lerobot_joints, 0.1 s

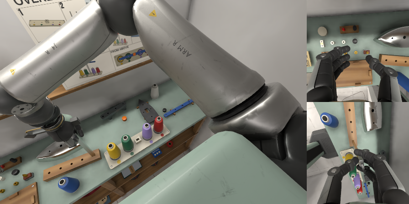R joints 113 -8 -114 94 -64 13 -160, 476 96 245, 14 -2 -99, 98 -14 14, 5, tips 0 -7 143, 23 0 144, 0 16 147, -23 2 144. L joints 97 69 -118 97 -52 -6 -162, 561 440 151, 29 -4 -95, -14 -99 0, 39, tips 0 29 145, 23 -28 146, 0 -28 146, -23 -28 147. Torso joints 832. Base. Camera 120 -37 753, 53 -34 -78, -54 -84 0
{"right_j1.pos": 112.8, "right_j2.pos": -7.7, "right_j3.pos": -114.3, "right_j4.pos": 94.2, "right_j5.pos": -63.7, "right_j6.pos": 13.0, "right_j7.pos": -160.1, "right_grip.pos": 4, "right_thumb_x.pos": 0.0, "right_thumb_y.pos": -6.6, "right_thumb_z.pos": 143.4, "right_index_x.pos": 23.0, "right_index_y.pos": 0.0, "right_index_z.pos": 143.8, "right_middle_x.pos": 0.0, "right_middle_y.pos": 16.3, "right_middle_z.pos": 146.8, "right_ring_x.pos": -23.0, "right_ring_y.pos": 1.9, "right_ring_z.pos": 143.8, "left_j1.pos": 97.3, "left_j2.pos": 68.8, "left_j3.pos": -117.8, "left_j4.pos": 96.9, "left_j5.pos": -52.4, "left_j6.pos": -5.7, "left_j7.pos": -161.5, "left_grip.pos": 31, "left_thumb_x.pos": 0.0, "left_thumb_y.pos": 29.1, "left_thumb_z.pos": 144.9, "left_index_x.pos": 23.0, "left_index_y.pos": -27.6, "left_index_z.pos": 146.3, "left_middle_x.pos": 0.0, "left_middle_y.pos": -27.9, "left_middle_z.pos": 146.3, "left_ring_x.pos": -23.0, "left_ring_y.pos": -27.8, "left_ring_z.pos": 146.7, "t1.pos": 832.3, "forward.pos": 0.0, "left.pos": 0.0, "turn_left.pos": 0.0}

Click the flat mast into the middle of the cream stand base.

{"right_j1.pos": 114.2, "right_j2.pos": -7.3, "right_j3.pos": -113.3, "right_j4.pos": 94.4, "right_j5.pos": -64.5, "right_j6.pos": 14.4, "right_j7.pos": -160.2, "right_grip.pos": 0, "right_thumb_x.pos": 0.0, "right_thumb_y.pos": 1.4, "right_thumb_z.pos": 140.4, "right_index_x.pos": 23.0, "right_index_y.pos": -0.7, "right_index_z.pos": 143.7, "right_middle_x.pos": 0.0, "right_middle_y.pos": 6.1, "right_middle_z.pos": 143.7, "right_ring_x.pos": -23.0, "right_ring_y.pos": 1.4, "right_ring_z.pos": 143.7, "left_j1.pos": 97.3, "left_j2.pos": 68.9, "left_j3.pos": -117.8, "left_j4.pos": 96.9, "left_j5.pos": -52.4, "left_j6.pos": -5.8, "left_j7.pos": -161.5, "left_grip.pos": 32, "left_thumb_x.pos": 0.0, "left_thumb_y.pos": 29.4, "left_thumb_z.pos": 145.0, "left_index_x.pos": 23.0, "left_index_y.pos": -27.7, "left_index_z.pos": 146.2, "left_middle_x.pos": 0.0, "left_middle_y.pos": -28.0, "left_middle_z.pos": 146.1, "left_ring_x.pos": -23.0, "left_ring_y.pos": -27.2, "left_ring_z.pos": 146.5, "t1.pos": 832.3, "forward.pos": 0.0, "left.pos": 0.1, "turn_left.pos": 0.0}
